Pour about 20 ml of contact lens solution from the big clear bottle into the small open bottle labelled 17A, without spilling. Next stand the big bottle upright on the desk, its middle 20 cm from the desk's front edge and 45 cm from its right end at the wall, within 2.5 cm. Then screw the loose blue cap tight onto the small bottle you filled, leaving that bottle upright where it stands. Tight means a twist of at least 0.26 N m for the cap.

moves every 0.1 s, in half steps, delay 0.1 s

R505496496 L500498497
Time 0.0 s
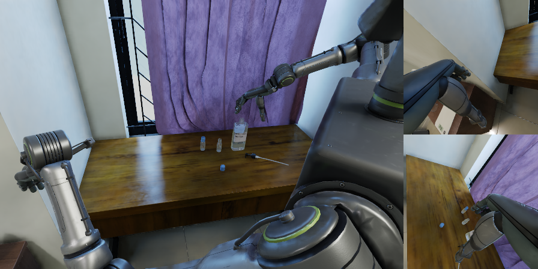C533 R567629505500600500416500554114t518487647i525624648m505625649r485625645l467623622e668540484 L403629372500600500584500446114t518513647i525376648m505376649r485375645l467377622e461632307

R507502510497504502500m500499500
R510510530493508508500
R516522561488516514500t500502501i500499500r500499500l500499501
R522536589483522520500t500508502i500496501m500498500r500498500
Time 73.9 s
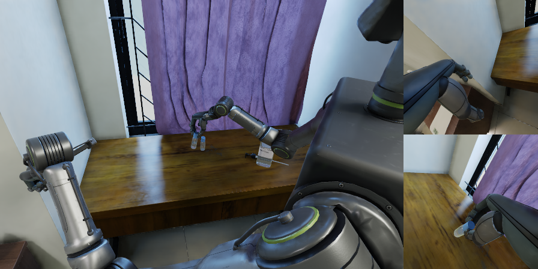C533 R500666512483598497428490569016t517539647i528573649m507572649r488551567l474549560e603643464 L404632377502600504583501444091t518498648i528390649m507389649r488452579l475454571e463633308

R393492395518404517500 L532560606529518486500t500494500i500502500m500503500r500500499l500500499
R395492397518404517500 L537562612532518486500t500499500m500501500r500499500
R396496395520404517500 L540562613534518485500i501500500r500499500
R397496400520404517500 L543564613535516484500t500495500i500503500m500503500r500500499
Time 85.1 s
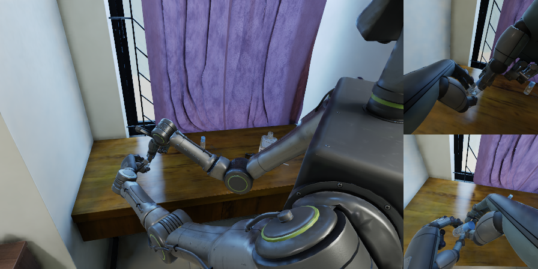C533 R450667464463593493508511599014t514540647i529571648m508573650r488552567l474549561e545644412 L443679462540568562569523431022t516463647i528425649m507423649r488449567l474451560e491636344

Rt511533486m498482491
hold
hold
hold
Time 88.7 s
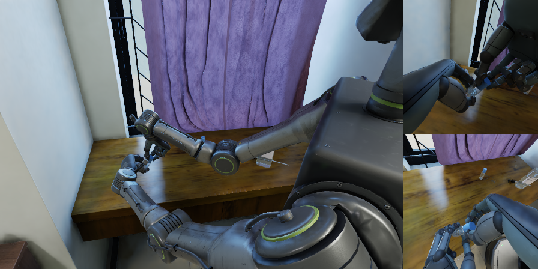C533 R450667463464593491560530574015t516538648i528569648m507573649r488552567l474549561e533630421 L444679462541568561568522430021t512461646i528424649m509420651r488449567l474451560e491636344

hold
hold
hold
Ri498484494
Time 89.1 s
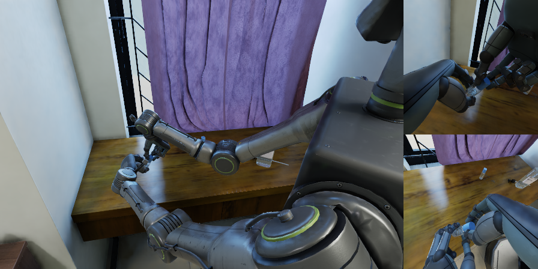C533 R450667464464593491560530574015t517538648i527570648m507572649r488552567l474549561e533630421 L444679462541568561568522430021t512461646i528424649m509420651r488449567l474451560e491636344

hold
hold
hold
hold
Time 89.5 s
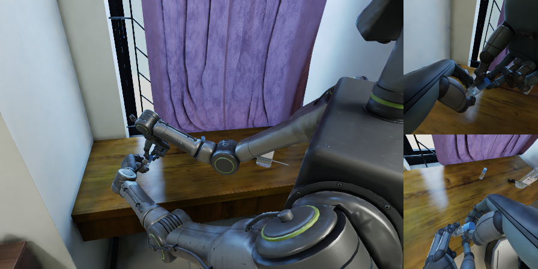C533 R450667463464593491560530574015t518538648i528570648m507572649r488552567l474549561e533630421 L444679462541568561568522430021t512461646i528424649m509420651r488449567l474451560e491636344

hold
hold
hold
hold
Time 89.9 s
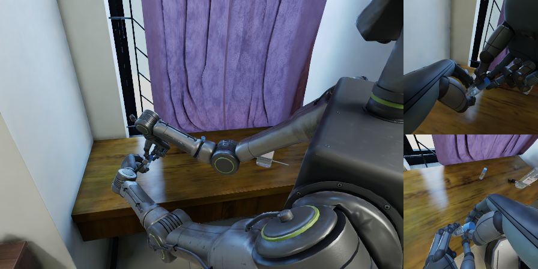C533 R450667463464593491560530574015t518538648i528570648m507572649r488552567l474549561e533630421 L444679462541568561568522430021t512461646i528424649m509420651r488449567l474451560e491636344

hold
hold
hold
hold
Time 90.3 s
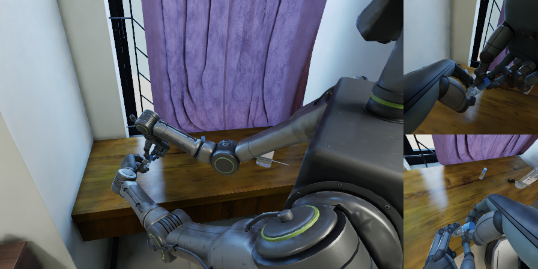C533 R450667463464593491560530574015t518538648i528570648m507572649r488552567l474549561e533630421 L444679462541568561568522430021t512461646i528424649m509420651r488449567l474451560e491636344

hold
hold
hold
hold
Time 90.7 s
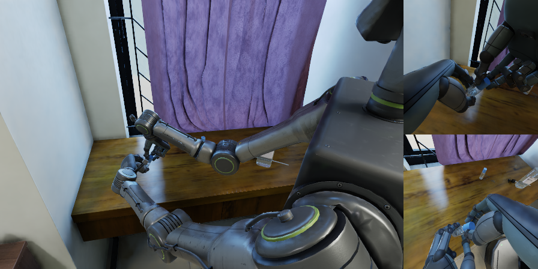C533 R450667463464593491560530574015t518538648i528570648m507572649r488552567l474549561e533630421 L444679462541568561568522430021t512461646i528424649m509420651r488449567l474451560e491636344

hold
hold
hold
hold
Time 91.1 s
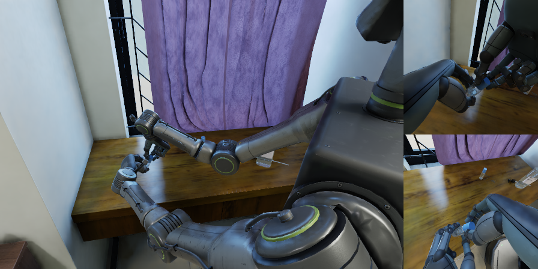C533 R450667463464593491560530574015t518538648i528570648m507572649r488552567l474549561e533630421 L444679462541568561568522430021t512461646i528424649m509420651r488449567l474451560e491636344

hold
hold
Rt517534485i497485494 Lt509469489
Rt515530488i497488496m499483492 Lt508480494i499511496m498514493r500501502l501501502
